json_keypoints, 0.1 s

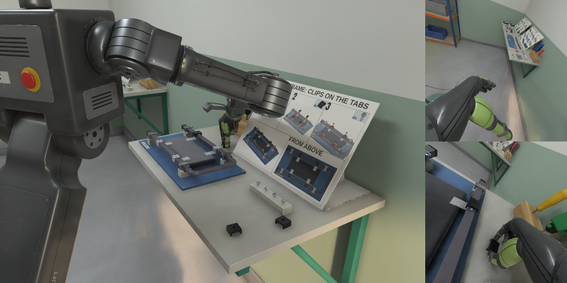R 531 -250 18, 1 0 -100, 83 55 0, 16, tips 15 26 125, 15 69 125, 6 44 74, -9 40 66, -21 39 59. L 333 481 368, 57 -50 -65, -45 -85 27, 96, tips 15 12 123, 21 -106 124, 4 -106 125, -13 -107 122, -28 -104 102. Base. Camera -515 -598 467, 87 33 -37, 36 -93 0
{"right": {"points": [530.5, -249.7, 137.6, 516.3, -259.9, 17.6, 546.1, -240.2, 17.7], "thumb": [15.4, 25.7, 124.5], "index": [15.4, 69.4, 125.1], "middle": [6.2, 43.5, 73.9], "ring": [-9.5, 39.7, 66.4], "little": [-20.9, 39.1, 59.3]}, "left": {"points": [264.0, 541.5, 445.2, 306.7, 431.5, 383.2, 359.0, 530.3, 352.3], "thumb": [15.0, 12.0, 123.1], "index": [21.1, -105.6, 124.2], "middle": [4.0, -106.2, 125.3], "ring": [-12.6, -106.9, 121.5], "little": [-28.2, -104.4, 102.2]}, "base": [0.0, 0.0, 0.000]}

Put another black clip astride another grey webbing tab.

{"right": {"points": [530.4, -249.8, 137.5, 518.4, -258.5, 17.4, 543.6, -241.7, 17.5], "thumb": [15.4, 29.7, 124.5], "index": [15.4, 65.4, 125.1], "middle": [6.7, 43.6, 74.0], "little": [-21.2, 39.2, 59.1]}, "left": {"points": [264.1, 541.4, 445.1, 306.8, 431.5, 383.1, 359.1, 530.3, 352.4]}, "base": [-0.1, 0.0, 0.000]}
